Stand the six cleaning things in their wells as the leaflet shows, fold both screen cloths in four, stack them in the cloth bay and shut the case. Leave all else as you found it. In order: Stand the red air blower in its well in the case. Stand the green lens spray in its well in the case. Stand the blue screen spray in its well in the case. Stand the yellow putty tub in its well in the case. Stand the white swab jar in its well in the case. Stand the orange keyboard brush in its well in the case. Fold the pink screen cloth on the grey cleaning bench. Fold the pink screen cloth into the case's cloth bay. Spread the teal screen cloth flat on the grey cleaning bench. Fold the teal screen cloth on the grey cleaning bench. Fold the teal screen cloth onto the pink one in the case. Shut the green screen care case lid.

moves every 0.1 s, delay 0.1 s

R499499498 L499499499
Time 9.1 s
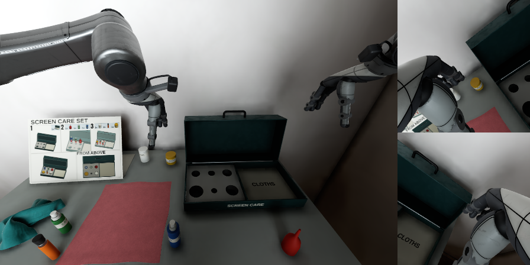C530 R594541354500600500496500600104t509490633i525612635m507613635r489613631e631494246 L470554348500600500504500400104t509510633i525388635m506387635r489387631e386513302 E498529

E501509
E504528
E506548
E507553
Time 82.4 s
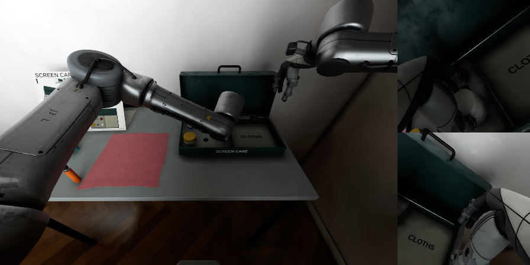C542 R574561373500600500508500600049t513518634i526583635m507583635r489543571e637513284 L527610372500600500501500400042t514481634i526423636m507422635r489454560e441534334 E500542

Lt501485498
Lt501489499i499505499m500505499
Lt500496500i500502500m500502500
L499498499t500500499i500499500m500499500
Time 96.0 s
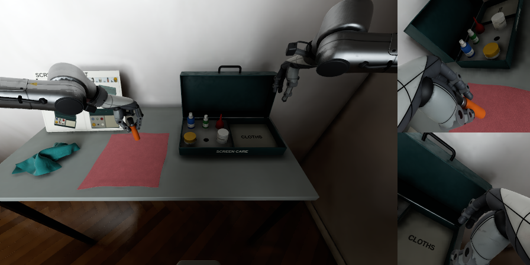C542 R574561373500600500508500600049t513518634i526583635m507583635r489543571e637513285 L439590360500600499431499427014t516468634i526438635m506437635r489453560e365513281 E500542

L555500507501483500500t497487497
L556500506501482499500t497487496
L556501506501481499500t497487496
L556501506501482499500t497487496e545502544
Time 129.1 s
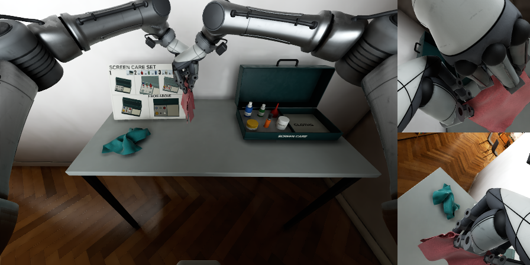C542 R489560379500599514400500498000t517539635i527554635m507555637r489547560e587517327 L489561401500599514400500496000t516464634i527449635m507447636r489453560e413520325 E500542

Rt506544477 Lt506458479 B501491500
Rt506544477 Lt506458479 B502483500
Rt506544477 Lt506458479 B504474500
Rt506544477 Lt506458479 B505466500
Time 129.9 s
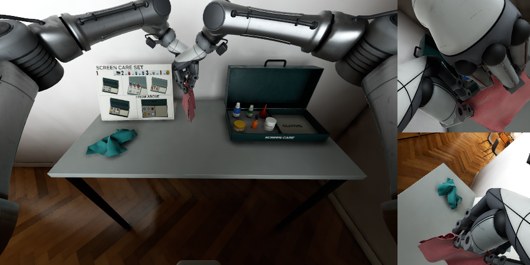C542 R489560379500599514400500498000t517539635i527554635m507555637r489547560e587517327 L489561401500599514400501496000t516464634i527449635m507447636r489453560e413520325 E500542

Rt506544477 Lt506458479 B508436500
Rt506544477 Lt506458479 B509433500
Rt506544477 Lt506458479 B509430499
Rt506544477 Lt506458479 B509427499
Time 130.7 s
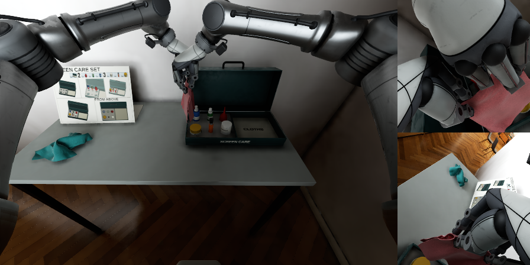C542 R489560379500599514400500498000t517539635i527554635m507555637r489547560e586517327 L489561401500599514400500496000t516464634i527449635m507447636r489453560e413520325 E500542

Rt506544477 Lt506458479 B508430500
Rt506544477 Lt506458479 B508434499
Rt506544477 Lt506458479 B508438499
Rt506544477 Lt506458479 B508443500
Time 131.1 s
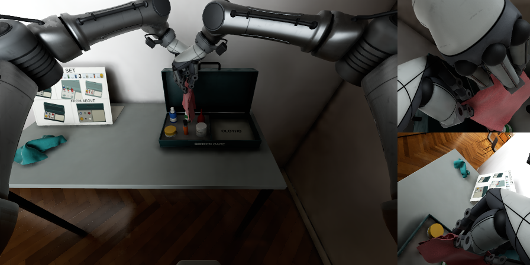C542 R488560379499599514400500498000t517539635i527554635m507555637r489547560e586517327 L488561401500599514400500496000t516464634i527449635m507447636r489453560e412520325 E500542

Rt506544477 Lt506458479 B507448500
Rt506544477 Lt506458479 B506455500
Rt506544477 Lt506458479 B505461500
Rt506544477 Lt506458479 B504469500
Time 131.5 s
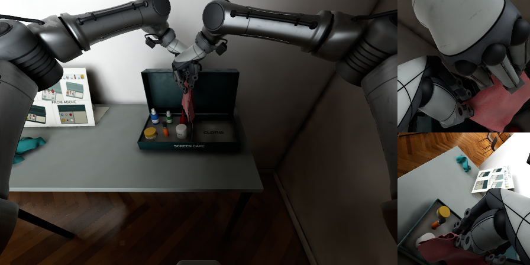C542 R488560379499599514400500498000t517539635i527554635m507555637r489547560e586517327 L488561401500599514400500496000t516464634i527449635m507447636r489453560e412520325 E500542

Rt506544477 Lt506458479 B503476500
Rt506544477 Lt506458479 B502485500
Rt506544477 Lt506458479 B501493500
Rt506544477 Lt506458479
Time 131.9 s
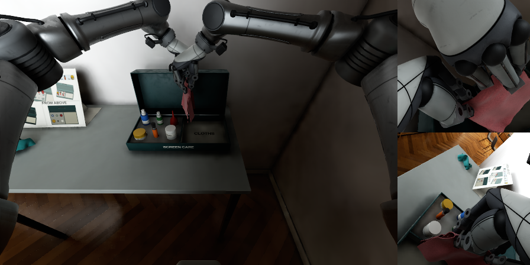C542 R488560379499599514400500498000t517539635i527554635m507555637r489547560e586517327 L488561401500599514400500496000t516464634i527449635m507447636r489453560e412520325 E500542

Rt506544477 Lt506458479
Rt506544477 Lt506458479
Rt506544477 Lt506458479
Rt506544477 Lt506458479
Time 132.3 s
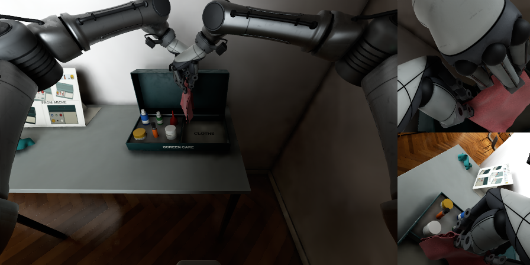C542 R489560379500599514400500498000t517539635i527554635m507555637r489547560e587517327 L489561401500599514400501496000t516464634i527449635m507447636r489453560e413520325 E500542

Rt506544477 Lt506458479
Rt506544477 Lt506458479
Rt506544477 Lt506458479
Rt506544477 Lt506458479
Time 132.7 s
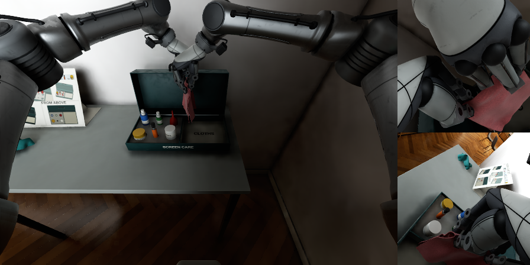C542 R489560379500599514400500498000t517539635i527554635m507555637r489547560e586517327 L489561401500599514400500496000t516464634i527449635m507447636r489453560e413520325 E500542

Rt506544477 Lt506458479
Rt506544477 L500499498t506458479
R500499499t506544477 Lt506458479
Rt506544477 L500499499t506458479
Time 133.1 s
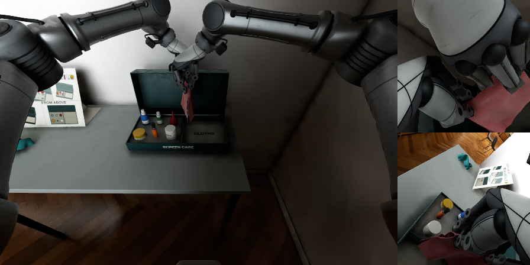C542 R489560379500599514400500498000t517539635i527554635m507555637r489547560e587517327 L489561401500599514400500496000t516464634i527449635m507447636r489453560e413520325 E500542

Rt506544477 Lt506458479
R501500498t506544477 Lt506458479
R501503498t506544477 L500501499t506458479
R501513499t506544477 L500512499500501500500t506458479
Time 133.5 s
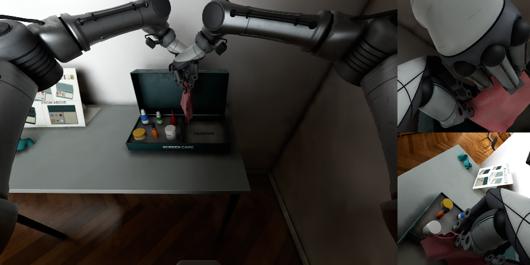C542 R488560379500599514400500498000t517539635i527554635m507555637r489547560e586517327 L489561401500599514400500496000t516464634i527449635m507447636r489453560e413520325 E500542

R501527500t506544477 L500526500t506458479
R501541500500501500500t506544477 L500541501500502500500t506458479
R499550501t506544477e501524506 L499548501500502500500t506458479e500524507
R494553500t506544477e496523507 L493551501500502500500t506458479
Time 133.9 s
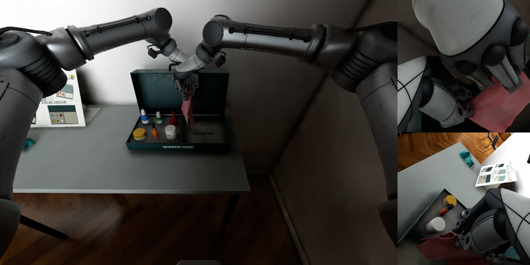C542 R489570379500599514400500499000t517539635i527554635m507555637r489547560e588522328 L489571401500599514400500497000t516464634i527449635m507447636r489453560e412526327 E500542

R489551498t506544477 L489550499t506458479
R493549497501500501500t506544477 L492549498501501502500t506458479
R503547497501500503500t506544477 L503546499501500503500t506458479
R523542498500500506500t506544477 L523539499500500505500t506458479e526516511
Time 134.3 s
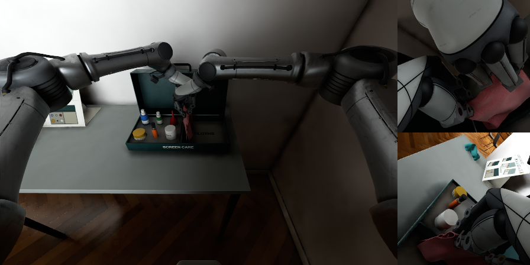C542 R486591380500599514400500499000t517539635i527554635m507555637r489547560e587532331 L486592401499599514400499499000t516464634i527449635m507447636r489453560e409536327 E500542

R540535498500500508500t506544477 L540533499500500507500t506458479
R549531498500501509500t506544477e542528485 L548529498501500508500t506458479
R549530498500501508500t506544477 L548528498501500508500t506458479
R546529498500500507500t506544477 L545527498501500507500t506458479
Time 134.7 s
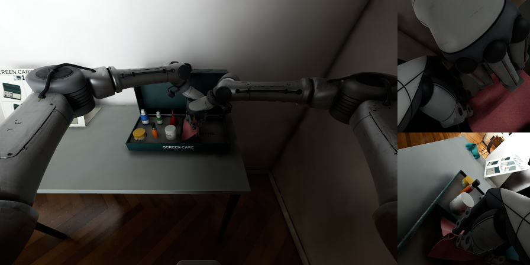C542 R498607380490599514400490499000t517539635i527554636m507555637r489547560e600543327 L498607401491599513400491499000t516464634i527449635m507447636r489453560e421541332 E500542

R543528498500500505500t506544477 L542527499501500505500t506458479e553515506
R537525498t506544477 L536524499501500503500t506458479
R528518498500500501500t506544477 L527517498t506458479
R514509498t506544477 L514509498t506458479
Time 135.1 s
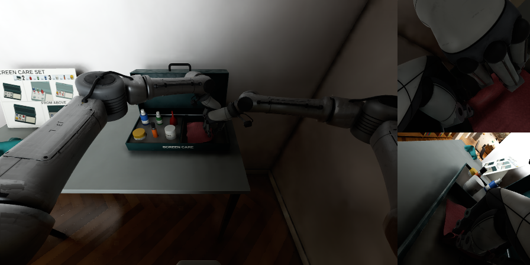C542 R515619380483597514402483500000t517539635i527554636m507555637r489547560e613553319 L515619402483598513402483499000t516464634i527449635m507447636r489453560e441546335 E500542

Rt506544477 Lt506458479
Rt506544477 Lt506458479
Rt506544477 Lt506458479
Rt506544477 Lt506458479
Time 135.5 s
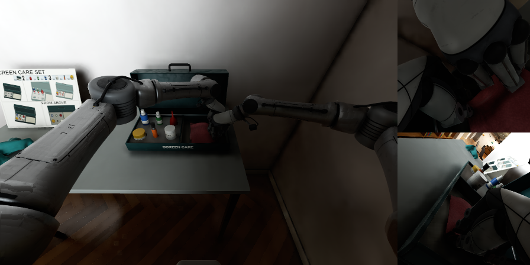C542 R519621380482597514402482499000t517539635i527554636m507555637r489547560e616556318 L520621402483598514402482499000t516464634i527449635m507447636r489453560e445548335 E500542

R500499498500500499500t506543478i493481491m497478486 Lt505459480i492518491m497520487
R499498498500500497500t503528487i496492496m498490492r500498503 L497497499500500498500t503472489i497504498m499508493r500501503
R497496499500500495500t499501497i500513501m500512498r500499505 L496495499500500495500t499497497i501485502m500487499r500501505
R496494499500501494500t497483499i501522500m500520499r500497508 L495494499500500494500t498514500i501473502m500475501r500503509
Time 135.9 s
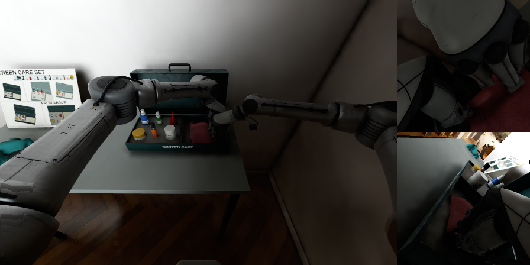C542 R520621380484598514401484499000t517540635i526555636m507555636r489546561e615555318 L519621402483598514401483499000t516463634i527447635m507446636r489453561e444548335 E500542

R496492499500501494500t497479500i500521500m501522500r500499506 L495492499500501493500t497519501i499476499m499478500r500503508
R495490499500500494500i499515499m500516501r500499505e489486508 L495490498500501493500t497518501m499484499r500501505
R494490498500500494500t499494500i499506499m500507500r500499503 L493489498500500494500t499506500m500495499r500500502
R490488499500500494500r500499502 L491489498500500495500i500499500m500499500
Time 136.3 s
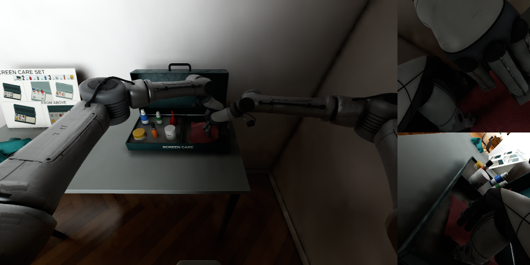C542 R519619380492599514400492500040t514522634i526578636m507578635r489544569e613550320 L519618402492599514400492500041t514478634i526421636m507421635r489457571e438549335 E500542

R488488499500500495500 L489489498500500495500
R489489499500500496500i500499500 L490490499500500496500i500501500
R492492499 L491492499500500497500
R496495499500500499500 L496494498
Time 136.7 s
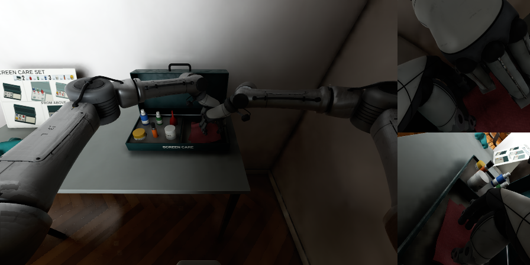C542 R515615380499599514400499500043t514522634i525580635m507580635r489543571e609545323 L515615402499599514400499499043t514479634i526420635m507420635r489456571e432549334 E500542

hold
hold
R499499498
R498501498 L498501499
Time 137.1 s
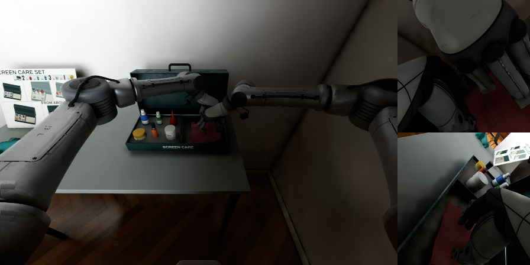C542 R515613380500599514400500500042t514522634i525579635m507580635r489543571e607544323 L514613402500599514400500500042t514479634i526420635m507420635r489456571e430548334 E500542

R494508499 L494508499
R491517499 L490516499e499508500
R492521499 L492522499e500512499
R496517499 L497517499
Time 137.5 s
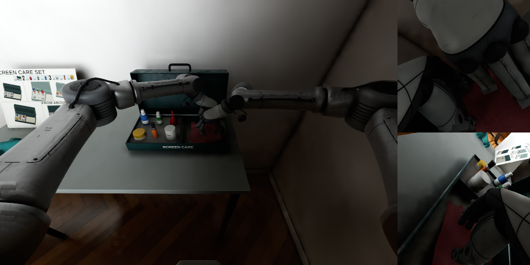C542 R513617380500599514400500500042t514522634i525579635m507580635r489543571e606546324 L512617402500599514400500499042t514479634i526420635m507420635r489456571e429550334 E500542

R500496499501500500500 L500497498
R502475498 L500474497
R502454498500501500500e501475498 L499455497500499500500
R501450497500503500500 L496449495500496500500e494470498
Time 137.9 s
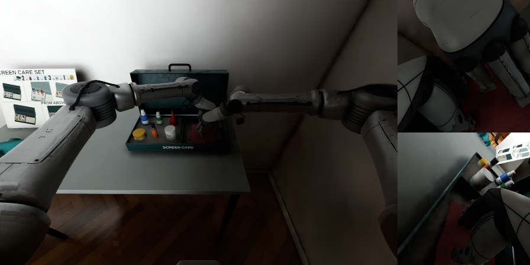C542 R512617380500599514400500500042t514522634i525579635m507580635r489543571e606546324 L512617401500599514400500499042t514479634i526421635m507420635r489456571e428550333 E500542

R504458497499509500500 L486458490499490500500
R507472496498515500500 L478471484498485500500
R509484495497518500500m500499500 L474484482497482500500
R508488495497519501500 L473489482497481499500
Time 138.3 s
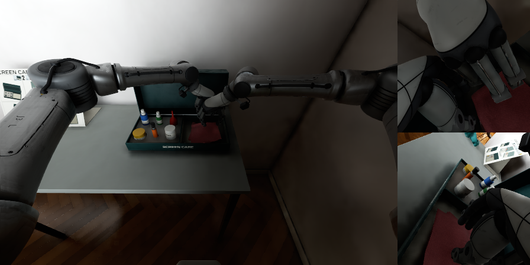C542 R514600379501599513401500512042t514522634i525579635m507580635r489543571e609534321 L507600398498599513401500487042t514479634i526421635m507420635r489456571e420536331 E500542

R508490495498519501500 L473491481497481499500
R509491495498519501500 L473490480497481499500
R509491495498518501500 L474490480497481499500e476477484
R510491496498518501500 L474491481498481499500
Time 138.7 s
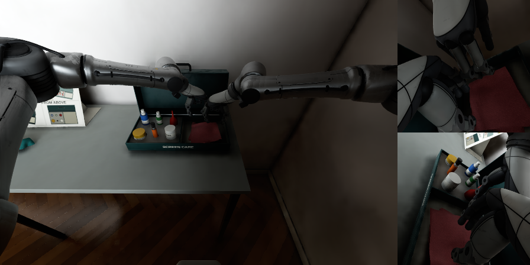C542 R518596377503600508408500538042t514522634i525579635m507579635r489543571e613530317 L496596390497600508408500460042t514479634i526421635m507420635r489456571e407525324 E500542

R510491495498519501500 L474491481498481499500
R509491495498519501500 L473492481497481498500
R509491495498518501500 L473491482497481498500
R509491496498518502500 L473491481498481498500
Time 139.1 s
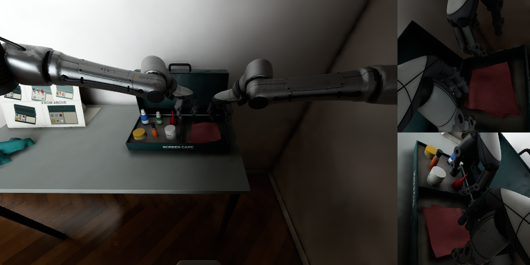C542 R522593376503600504421500561042t514522634i525579635m507579635r489543571e617529314 L486593383497600504422500437042t514479634i526421635m507420635r489456571e396519317 E500542

R509491495498519502500 L474491481498481499500
R509491495498518502500e503495496 L475491482498482498500
R508492496499515501500 L479492485498484498500
R506493497499511501500 L483494488499488499500
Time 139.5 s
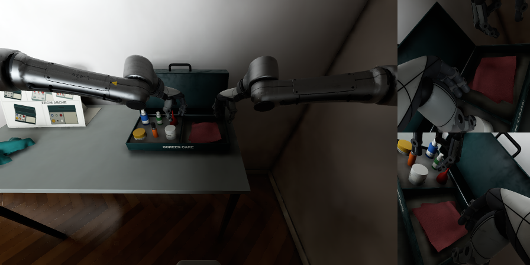C542 R526589374501600501440500580042t514522634i525579635m507579635r489543571e620527312 L475589376499600501442501419042t514479634i526421635m507420635r489456571e385518309 E500542

R503497497499506500500 L491497493499494500500
R502499499500502500500
R501500499
hold
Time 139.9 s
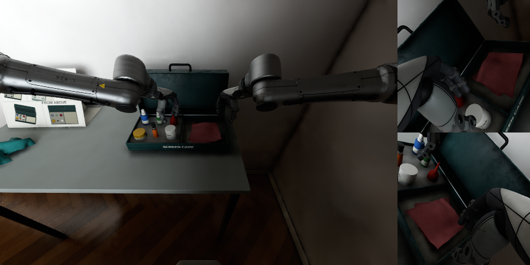C542 R528588374500600500449500586042t514522634i525579635m507579635r489543571e621526311 L470588373500600500451500413042t514479634i526421635m507420635r489456571e382518306 E500542

hold
hold
B500501500
L500499499 B499505500
B499511500
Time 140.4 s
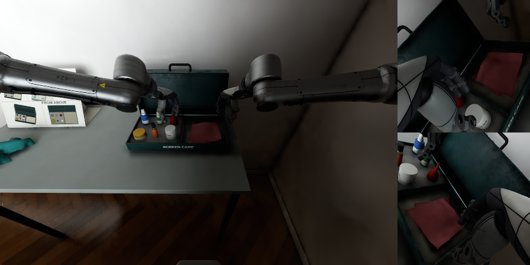C542 R528588374500600500448500586042t514522634i525579635m507579635r489543571e621526311 L471588372500600500451500413042t514479634i526421635m507420635r489456571e382517306 E500542

B498516500
B497522500
B496527500
B496532500
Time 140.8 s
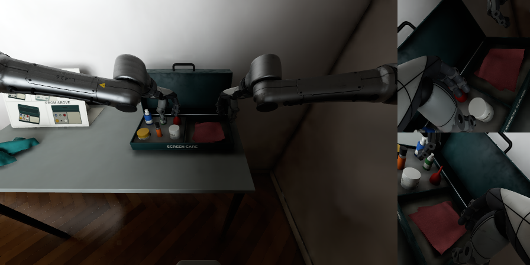C542 R528588373500600500448500586042t514522634i525579635m507579635r489543571e620526311 L470588372500600500451500413042t514479634i526421635m507420635r489456571e381517306 E500542

B495537501
B494542501
R498499499 B494546501
B494551501
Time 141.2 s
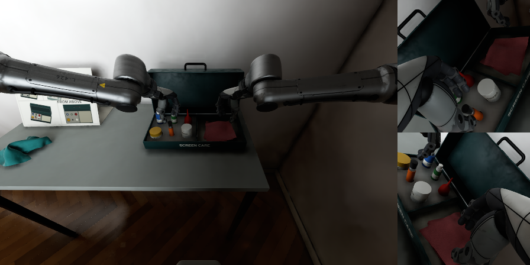C542 R528588373500600500448500586042t514522634i525579635m507579635r489543571e620526311 L470588372500600500451500413042t514479634i526421635m507420635r489456571e381517306 E500542

B493555501
B492558500
B492562500
B491565501
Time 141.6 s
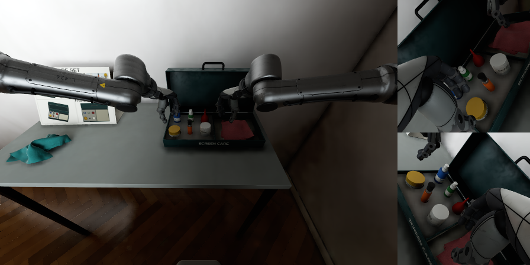C542 R528588374500600500448500586042t514522634i525579635m507579635r489543571e621526311 L470588372500600500451500413042t514479634i526421635m507420635r489456571e382517306 E500542

B491568501
B491570501
B491573501
B490575501
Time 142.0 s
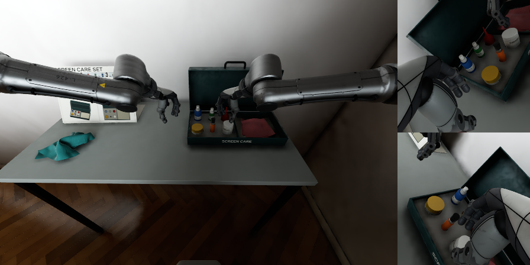C542 R528588374500600500448500586042t514522634i525579635m507579635r489543571e620526311 L470588373500600500451500413042t514479634i526421635m507420635r489456571e382517306 E500542

B489576501
B489577501
B490578501
B490578501
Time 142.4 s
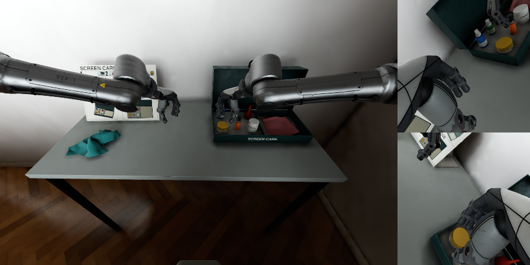C542 R528588374500600500448500586042t514522634i525579635m507579635r489543571e621526311 L471588372500600500451500413042t514479634i526421635m507420635r489456571e382517306 E500542

B490577501
B490577501
B490576501
B490575501
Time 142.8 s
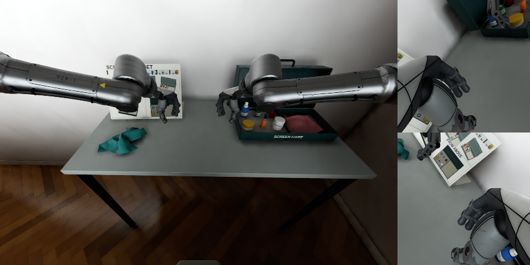C542 R528588374500600500448500586042t514522634i525579635m507579635r489543571e621526311 L471588373500600500451500413042t514479634i526421635m507420635r489456571e382517306 E500542

B490573501
B490571501
B491568501
B492566501
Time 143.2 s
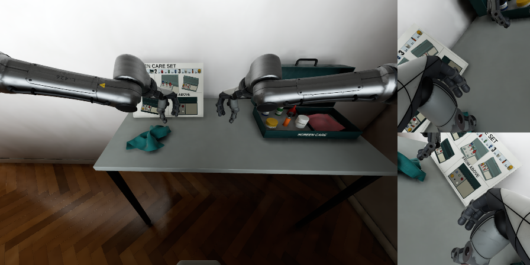C542 R528588374500600500448500586042t514522634i525579635m507579635r489543571e621526311 L471588373500600500451500413042t514479634i526421635m507420635r489456571e383517306 E500542

B492563501
B492559501
B493555500
B493551500
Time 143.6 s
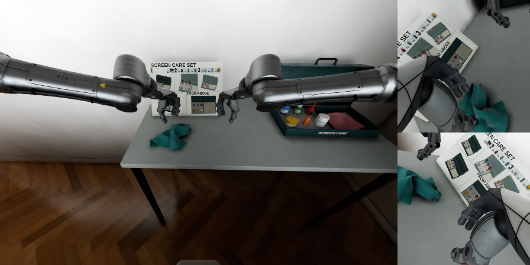C542 R528588374500600500448500586042t514522634i525579635m507579635r489543571e621526311 L471588373500600500451500413042t514479634i526421635m507420635r489456571e383517306 E500542

B493547500
B494542501
B495538501
B496533501
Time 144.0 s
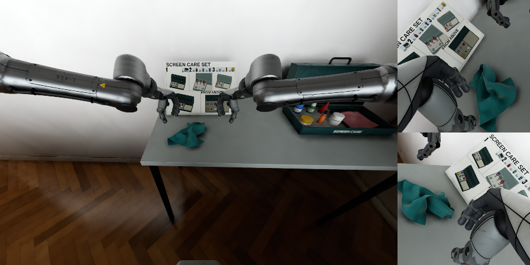C542 R528588374500600500448500586042t514522634i525579635m507579635r489543571e621526311 L471588373500600500451500413042t514479634i526421635m507420635r489456571e383517306 E500542

B497527500
B497522500
B498517500
B498512500
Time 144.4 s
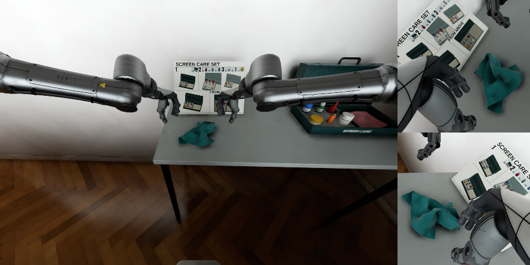C542 R528588374500600500448500586042t514522634i525579635m507579635r489543571e621526311 L471588373500600500451500413042t514479634i526421635m507420635r489456571e383517306 E500542

hold
hold
hold
hold
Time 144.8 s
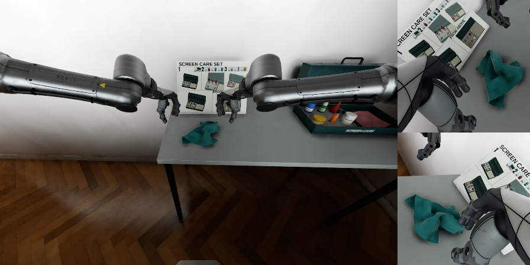C542 R528588374500600500448500586042t514522634i525579635m507579635r489543571e621526311 L471588373500600500451500413042t514479634i526421635m507420635r489456571e383517306 E500542

hold
hold
R498502501503503502500t500498500i500503500m500503500 L507503506503503498500t500502500i500497500m500497500
R497506503506507503500t499494500i500506500m500506500 L516506515506505496500t499506500i500494500m500494500
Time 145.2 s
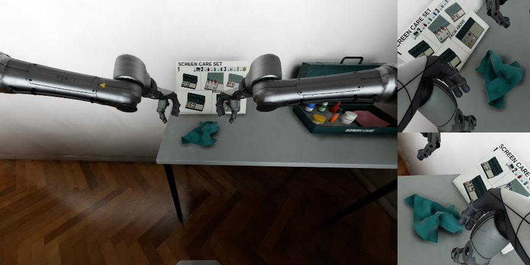C542 R528588374500600500448500586042t514522634i525579635m507579635r489543571e621526311 L471588373500600500451500413042t514479634i526421635m507420635r489456571e382517306 E500542

R495512506509510504500t499494500i500507500m500507500 L525511523509508495500t499506500i500493500m500494500
R493514508511511505500 L530513528510510493500i500496500
R492515509513512505500 L531515530511511492500
R492514508514513505500t500499500 L531515531512511491500
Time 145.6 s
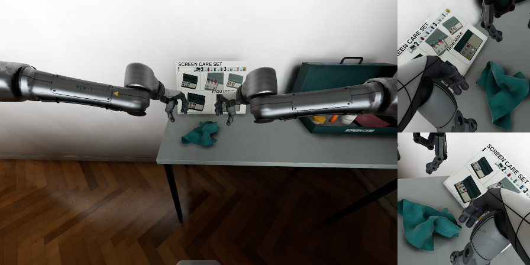C542 R526592377496599512460488591054t513516634i526586635m507586635r489543571e621535313 L480592382507599510443512419054t513484634i526414635m507414635r489456571e386526312 E500542

R491514507514513505500 L531515531512510490500
R491515507514513504500 L531514531511510489500
R491515508514513503500 L531514531510511489500
R491516508514513502500e479532514 L531515531510511489500
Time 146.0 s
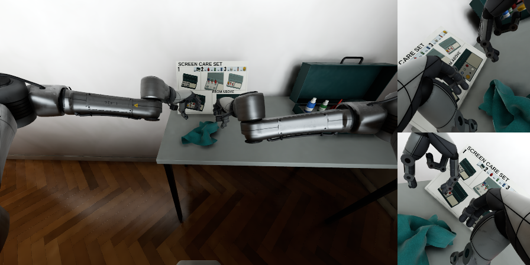C542 R522598381493595531478468592055t513515634i526587635m507587635r489543571e617549317 L493598396522595523434531432055t513485634i526414635m507413635r489456571e392542320 E500542

R491516508514513501500 L530517531510510489500
R491519507513512501500 L528520529509510489500
R493529505509508501500 L520529520506507492500
R497538502504504500500e486530502 L510537510504503495500
